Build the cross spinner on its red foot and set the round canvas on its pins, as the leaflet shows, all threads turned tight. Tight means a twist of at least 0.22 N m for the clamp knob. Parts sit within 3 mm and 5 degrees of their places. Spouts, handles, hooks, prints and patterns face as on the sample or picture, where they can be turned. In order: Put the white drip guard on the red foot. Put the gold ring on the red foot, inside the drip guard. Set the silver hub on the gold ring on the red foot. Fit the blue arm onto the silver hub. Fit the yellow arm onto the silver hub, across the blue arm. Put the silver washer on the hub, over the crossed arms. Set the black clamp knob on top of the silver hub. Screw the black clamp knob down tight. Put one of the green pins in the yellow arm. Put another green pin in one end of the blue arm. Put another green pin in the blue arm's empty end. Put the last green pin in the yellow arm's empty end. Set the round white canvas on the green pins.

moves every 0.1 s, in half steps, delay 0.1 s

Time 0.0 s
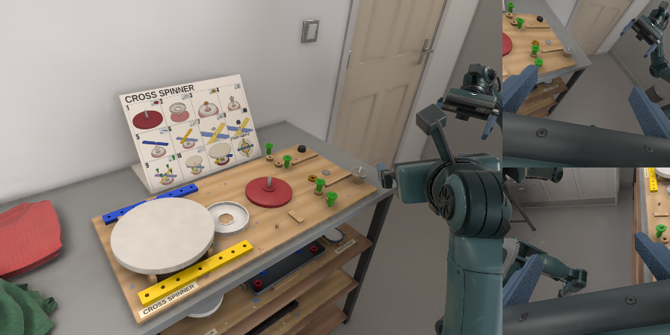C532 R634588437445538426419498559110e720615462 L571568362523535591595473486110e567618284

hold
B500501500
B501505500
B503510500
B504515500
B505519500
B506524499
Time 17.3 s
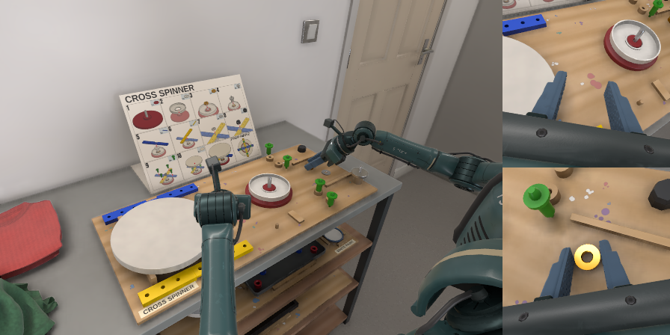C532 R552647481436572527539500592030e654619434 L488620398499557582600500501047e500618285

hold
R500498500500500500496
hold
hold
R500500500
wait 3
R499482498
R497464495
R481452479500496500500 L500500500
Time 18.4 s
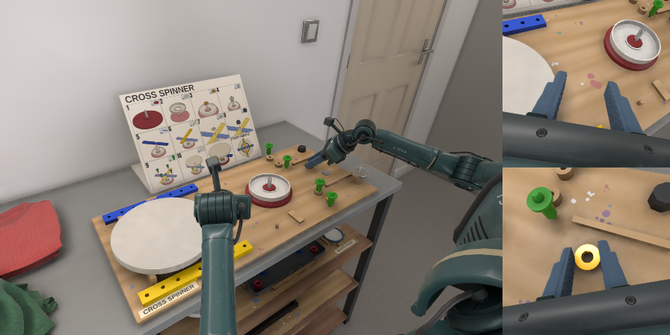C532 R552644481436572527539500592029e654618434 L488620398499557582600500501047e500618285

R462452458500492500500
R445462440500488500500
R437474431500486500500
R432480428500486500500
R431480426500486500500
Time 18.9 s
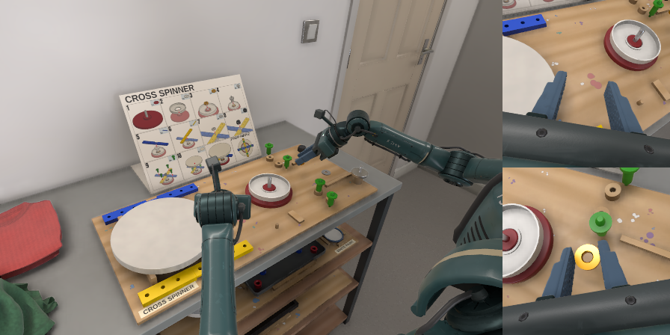C532 R539635468434572521530500595029e646616435 L488620399499557582600500501047e500618285

R434482426500486500500
R434482426500486500500
R437482431500486500500
R444484439500488500500e447496482
R459488453500490500500
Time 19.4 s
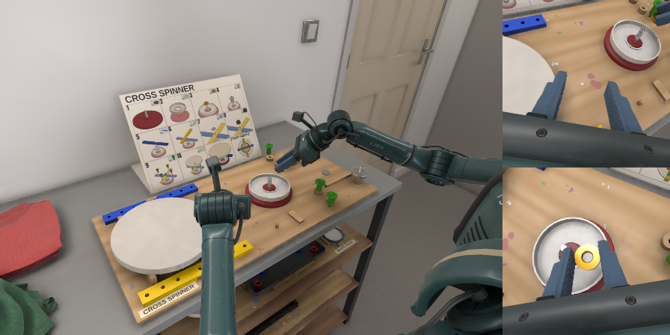C532 R521630449432572512518500598029e630614432 L488620398499557582600500501047e500618285

R473492470498494501500
R486496486
hold
hold
hold
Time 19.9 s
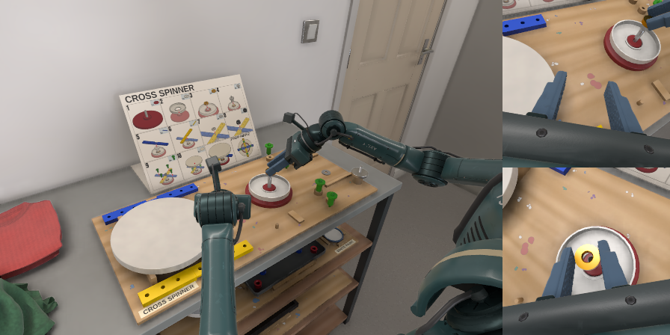C532 R516628443431572509514501599029e624613430 L488620399499557582600500501047e500618285

hold
R501516502
R499534503
R499544503
R498542501
R500542500
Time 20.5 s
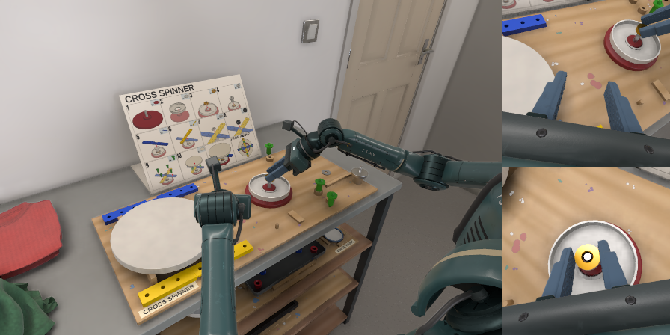C532 R516635444431572509514501599029e625615429 L488620399499557582600500501047e500618285

R500534500
R500520500
hold
R500500500
hold
R500500500500500500515
hold
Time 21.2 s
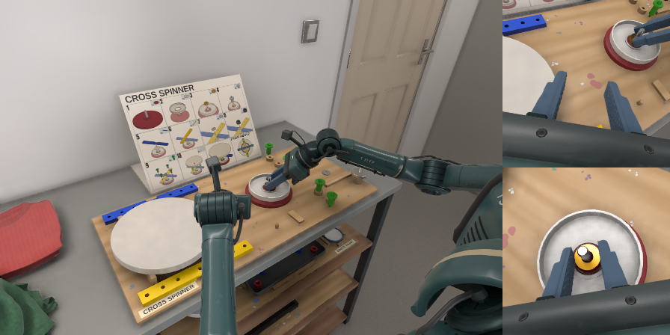C532 R516641444431572509514501599029e626618428 L488620398499557582600500501047e500618285

hold
hold
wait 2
R502498499
R511484498
R523466499500500500524
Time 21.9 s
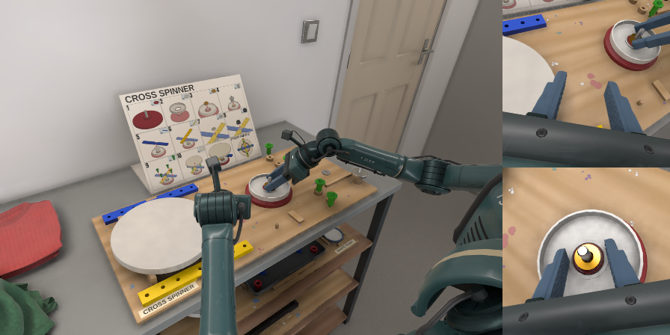C532 R516641443431572509514501599044e626618428 L488620398499557582600500501047e500618285

R541452504501504502500
R559448506501508502500
R578456512502514503500
R591468521502518503500
R599482525502520503500
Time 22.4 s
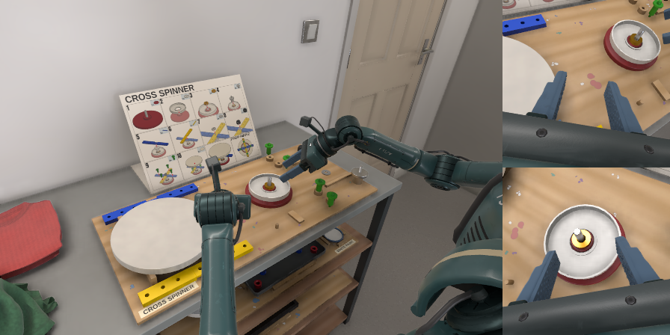C532 R529630445431571515520500598068e637617432 L488620398500557582600500500047e500618285

R603490525502520506500
R604496526502522506500
R604500526501522504500
R604502526501522504500
R604500526503522505500
